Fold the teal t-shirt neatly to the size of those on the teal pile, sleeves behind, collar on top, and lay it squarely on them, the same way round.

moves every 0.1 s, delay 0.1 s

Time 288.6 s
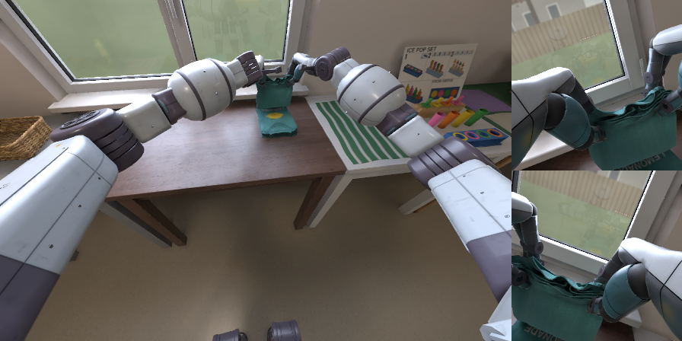C552 R538594457466586538488456589002t522539654i531562655m507562654e616581315 L507593450523585547513545412000t521458654i528437655m506439654e417564318 E492552

R501506487503499501500 L502506487503500500500e491507495
R502506487503500501500 L502507486503500500500e491510494
R501507486503500501500 L501507487504500500500e492511494
R501508487504500500500 L502509487504500501500
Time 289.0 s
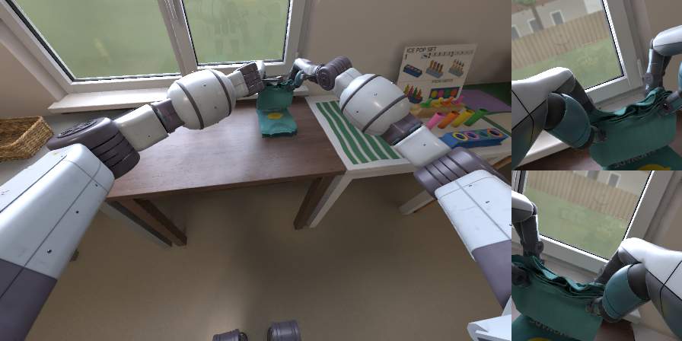C552 R539597452465584542489452587002t522539654i531562655m507562654e621585310 L508596445523583551512549414000t521458654i528437655m506439654e414568316 E492552

R502509488504500500500 L502508488504500501500
R502509488504500501500 L502509488503500501500
R501508488504500501500 L501509488504500500500
R501509488504500500500 L502509488504500500500
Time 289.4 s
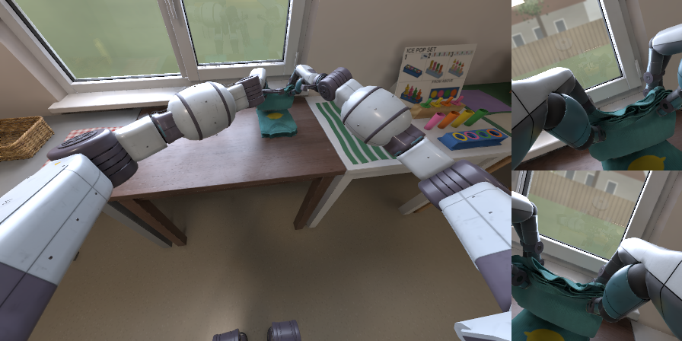C552 R539600447464581547489447584002t522539654i532562655m507562654e624590304 L508599440521581555512554417000t521458654i528437655m506439654e411573313 E492552

R501509488504499500500 L501511488504500500500
R501510489504499501500 L502509489504500501500
R501510489504500501500 L501511489504500501500e496511494
R501511490504500500500 L502510490504500501500e496510495
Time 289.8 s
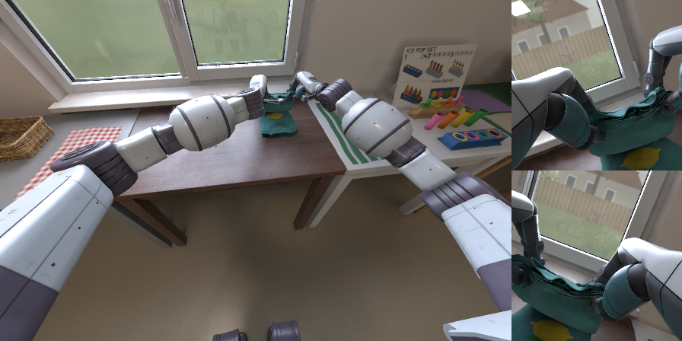C552 R540604442463578551489442581002t522539654i532562655m507562654e626595299 L509603436521577560512559420000t521458654i528437655m506439654e409580310 E492552

R501510490504500500500 L501511490504500500500e496511494
R501510491504500501500 L501511490504500500500
R501510491504500501500 L501510490504500500500
R501511491504500501500 L502511491504500501500
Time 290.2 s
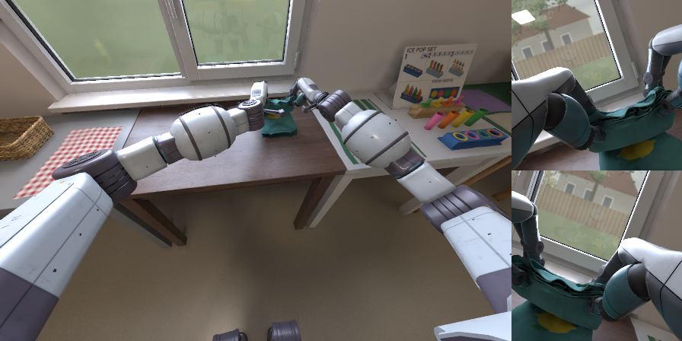C552 R540608438463574556490437577002t522539654i532562655m507562655e627601293 L509607431521574564511564424000t521458654i528437655m506439654e408584308 E492552

R501511491504500500500 L502511491504500501500
R501511492504500500500 L502510492504500501500
R501510492504500500500 L501511492503500500500
R501510492504500501500 L501511493503500500500
